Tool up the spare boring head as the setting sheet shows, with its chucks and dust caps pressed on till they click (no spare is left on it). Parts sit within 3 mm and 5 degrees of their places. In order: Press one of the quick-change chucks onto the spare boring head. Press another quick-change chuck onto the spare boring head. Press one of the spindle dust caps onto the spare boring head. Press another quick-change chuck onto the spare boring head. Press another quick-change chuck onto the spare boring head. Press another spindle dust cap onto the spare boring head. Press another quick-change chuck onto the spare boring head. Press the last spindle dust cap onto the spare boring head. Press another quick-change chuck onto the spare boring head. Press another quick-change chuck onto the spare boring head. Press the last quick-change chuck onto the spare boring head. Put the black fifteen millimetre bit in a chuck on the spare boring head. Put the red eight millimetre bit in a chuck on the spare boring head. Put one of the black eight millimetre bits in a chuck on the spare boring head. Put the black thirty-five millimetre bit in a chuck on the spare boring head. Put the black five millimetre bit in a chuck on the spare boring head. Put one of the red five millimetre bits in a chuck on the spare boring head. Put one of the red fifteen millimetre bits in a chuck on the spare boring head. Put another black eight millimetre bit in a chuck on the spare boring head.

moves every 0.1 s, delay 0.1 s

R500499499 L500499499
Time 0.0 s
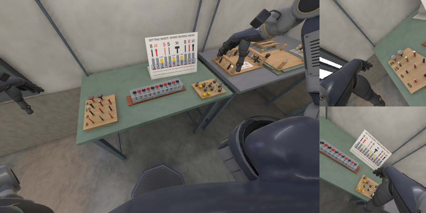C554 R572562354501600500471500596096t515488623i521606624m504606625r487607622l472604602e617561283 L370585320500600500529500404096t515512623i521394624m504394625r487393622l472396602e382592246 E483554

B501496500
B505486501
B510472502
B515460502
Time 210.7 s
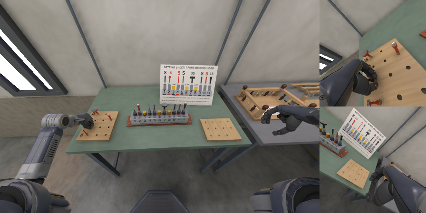C546 R610588308500600500500500600036t515521625i524572626m507572625r490540566l479540559e619587224 L389643346500600500519500402007t515465624i523442625m506443626r490460566l479461559e392612244 E500546

Lt500501500i500505500m500500499
Li500505500
Lt500496499i500500499m500503499
Lt501493498i500501499m500505499r500499498l500500498
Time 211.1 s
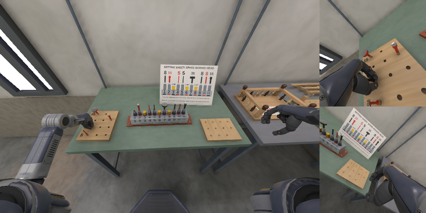C546 R610588308500600500500500600036t515521625i524572626m507572625r490540566l479540559e619587224 L389643346500600500518500402005t515465624i524447626m506444625r490460566l479461559e392612244 E500546

Lm500504499r500500497
Lt500495499r500500497l501500497
Li499502499m500504499r500500497
Ll500500498
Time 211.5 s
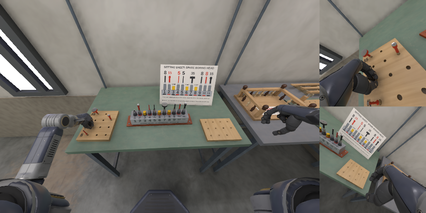C546 R610588308500600500500500600036t515521625i524572626m507572625r490540566l479540559e619587224 L389643346500600500519500402002t516463624i524446625m507446625r490460563l479461557e392612244 E500546

Lr500499498l500499498
Lm499504498r500499498
Lt499495498
Lr500499498l500500499
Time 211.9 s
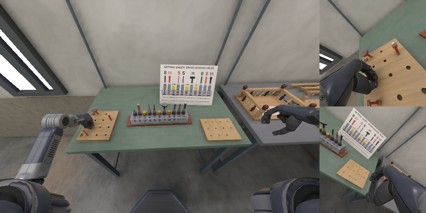C546 R610588308500600500500500600036t515521625i524572626m507572625r490540566l479540559e619587224 L389643346500600500519500402002t516463624i523446625m506446626r490459560l479460555e392612244 E500546

hold
hold
L500492499m500504498
L500484499t499494499l500500499
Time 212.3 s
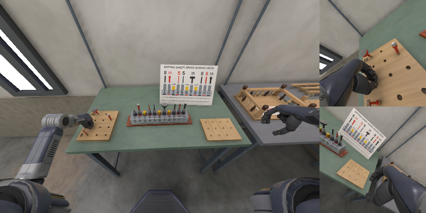C546 R610588308500600500500500600036t515521625i524572626m507572625r490540566l479540559e619587224 L389642346500600500519500402001t516463624i523446625m506446626r490458559l478460554e392612244 E500546

L500475499
L500466499t499494498r499500499
L500458499500501500500e484479509
L502455499500502500500r500499499l500499499e483476510
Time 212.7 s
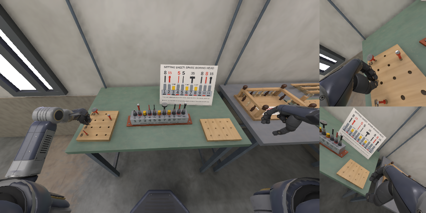C546 R610588308500600500500500600036t515521625i524572626m507572625r490540566l479540559e619587224 L389630346500600501518500402001t515463624i523446625m506446625r490458558l478460553e389608247 E500546

L510455501501502500500e487478514
L520460504501503500500e490481517
L531472506501503500500e495486520
L540484508501503500500e500492521
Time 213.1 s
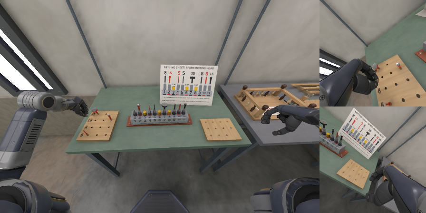C546 R610589308500600500500500600036t515521625i524572626m507572625r490540566l479540559e619588224 L396612347500600502514502401001t515463624i523446625m506446625r490457558l478459552e383599252 E500546

L545493509501503500500e504497522
L547498509501503500500t498494498m500505497e506499524
L546499509501503500500e508499525
L546499509501503500500e509498526
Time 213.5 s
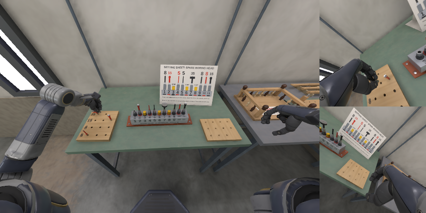C546 R610589308500600500500500600036t515521625i524572626m507572625r490540566l479540559e619588224 L416609351500600503510503401001t515463624i523446625m506447625r490457558l478459552e384597262 E500546

L546500509502503500500e511497527
L546500509502503500500e512497528
L546500509501503500500e515496530
L545500508501502500500e517496530
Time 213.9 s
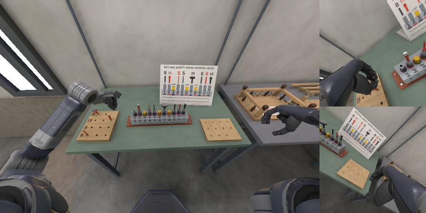C546 R610589308500600500500500600036t515521625i524572626m507572625r490540566l479540559e619588224 L437609356500600505505505400001t515463624i523446625m506447625r490457558l478459552e389595274 E500546

L539501507e517496526
L532502506e515497521
L521503504
L511504501
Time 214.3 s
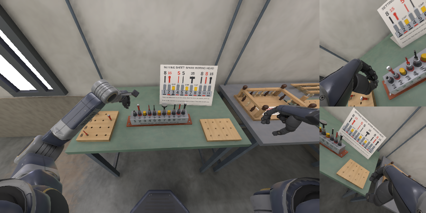C546 R610589308500600500500500600036t515521625i524572626m507572625r490540566l479540559e619588224 L453610359499600506504506400001t515463624i523446625m506447625r490457558l478459552e396594286 E500546

L504503500
hold
hold
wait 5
L506507502
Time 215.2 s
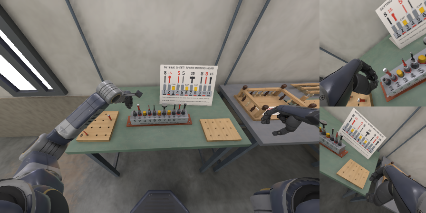C546 R610589308500600500500500600036t515521625i524572626m507572625r490540566l479540559e619588224 L455611360500600506504506400001t515463624i523446625m506447625r490457558l478459552e398594288 E500546

L513515505
L510515504
L503511501
L500507499
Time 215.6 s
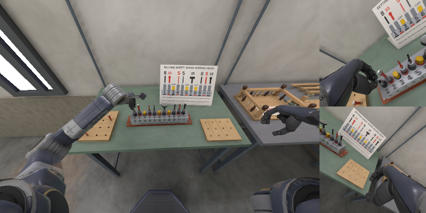C546 R610589308500600500500500600036t515521625i524572626m507572625r490540566l479540559e619588224 L459616362500600506504506400001t515463624i523446625m506447625r490457558l478459552e401596289 E500546

L499504498
L499503499
L499503499
L499502499
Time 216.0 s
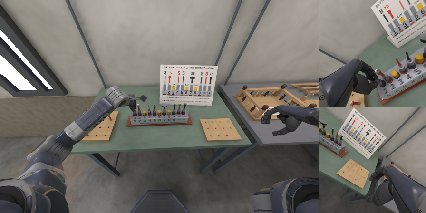C546 R610589308500600500500500600036t515521625i524572626m507572625r490540566l479540559e619588224 L459619362500600506504506400001t515463624i523446625m506447625r490457558l478459552e401598288 E500546

hold
hold
L499504499t500494499
L499508499
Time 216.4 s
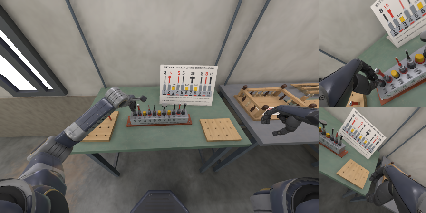C546 R610589308500600500500500600036t515521625i524572626m507572625r490540566l479540559e619588224 L459620362500600506504506400001t515463624i523446625m506447625r490457558l478459552e401598287 E500546

hold
L500502499
hold
hold
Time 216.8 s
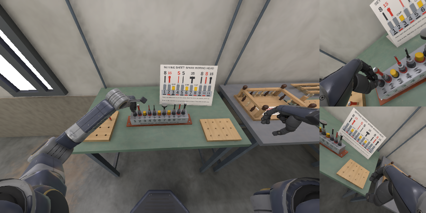C546 R610589308500600500500500600036t515521625i524572626m507572625r490540566l479540559e619588224 L459622362500600506504506400001t515462625i523446625m506447625r490457558l478459552e401599287 E500546

Lt500496498m500504498
L499500499t500499500i500501500m500501500
Lt500501500i500499500m500499500
L499499498t500502500i500498500m500498500
Lt500503500i500496500m500497500
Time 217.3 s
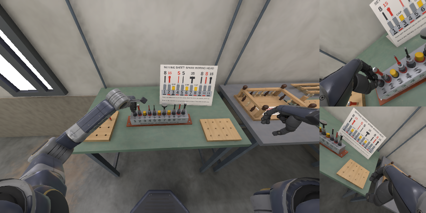C546 R610589308500600500500500600036t515521625i524572626m507572625r490540566l479540559e619588224 L459622362500600506504506400003t515464625i524445625m506446625r490457558l478459552e401599287 E500546

L499498499t500504500i500496500m500496500
Lt500511500i501487500m500486500r500502503l500500502
L500498499t500513500i500485500m500484500r500502504l501503503
L500497499i500489500m500488500r500500504l500501503
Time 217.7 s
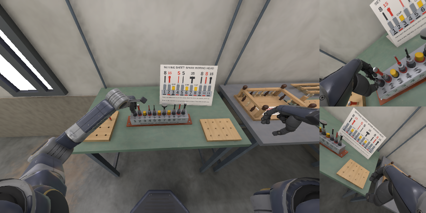C546 R610589308500600500500500600036t515521625i524572626m507572625r490540566l479540559e619588224 L459622362500600506504506400021t515471625i524435625m507436625r490459559l478459553e401599287 E500546

L499496499r500500504
L498492499m500499500l500500502e497493503
L497485499
L495475499r500500502l501500502
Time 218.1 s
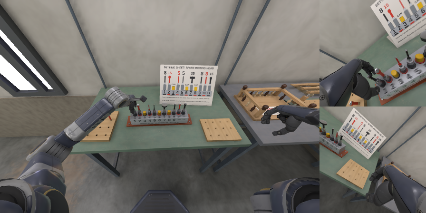C546 R610589308500600500500500600036t515521625i524572626m507572625r490540566l479540559e619588224 L458619362500600506504506400036t515479625i524428625m507427625r490459564l478460556e401598287 E500546

L493467497
L485462493499501500500r500501501l500500502
L475462487498501500500r500501501e486481498
L466471480498500500500e479487486
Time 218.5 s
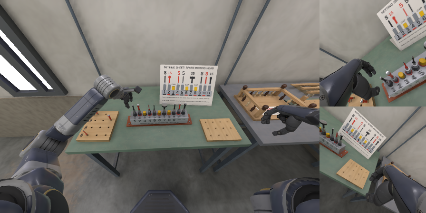C546 R610589308500600500500500600036t515521625i524572626m507572625r490540566l479540559e619588224 L453604360500600505503505400036t515479625i524428625m507427625r490460566l478460558e398592290 E500546

L460481476498500500500l501500501e478496477
L457485474498500500500e478499472
L457487474497500500500
L462489476
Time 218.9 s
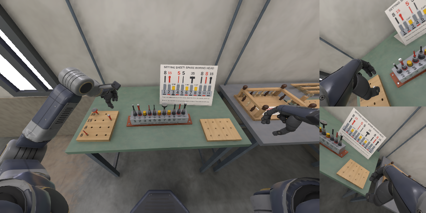C546 R610589308500600500500500600036t515521625i524572626m507572625r490540566l479540559e619588224 L436595349500600502504502400036t515479625i524428625m507427625r490460566l479461559e389588281 E500546

L469491479498500500500
L477493485
L484495490
L492497495
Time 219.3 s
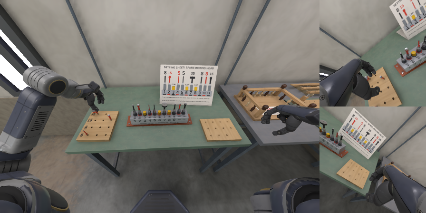C546 R610589308500600500500500600036t515521625i524572626m507572625r490540566l479540559e619588224 L424592342500600500503500400036t515479625i524428625m507427625r490460566l479461560e384589271 E500546

hold
hold
L500500499
hold
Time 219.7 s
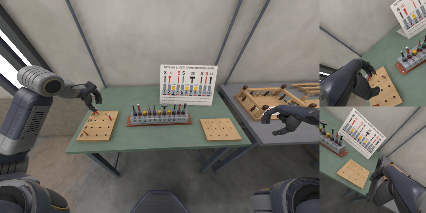C546 R610589308500600500500500600036t515521625i524572626m507572625r490540566l479540559e619588224 L422591341500600500503500400036t515479625i524428625m507427625r490460566l479461560e383589269 E500546

hold
hold
hold
hold
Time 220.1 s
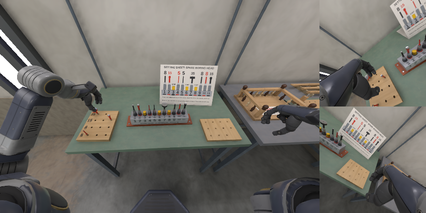C546 R610589308500600500500500600036t515521625i524572626m507572625r490540566l479540559e619588224 L422591341500600500503500400036t515479625i524428625m507427625r490460566l479461560e383589269 E500546

hold
hold
hold
hold
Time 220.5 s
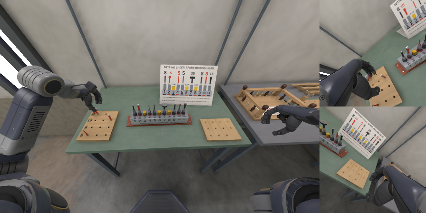C546 R610589308500600500500500600036t515521625i524572626m507572625r490540566l479540559e619588224 L422591341500600500503500400036t515479625i524428625m507427625r490460566l479461560e383589269 E500546

done
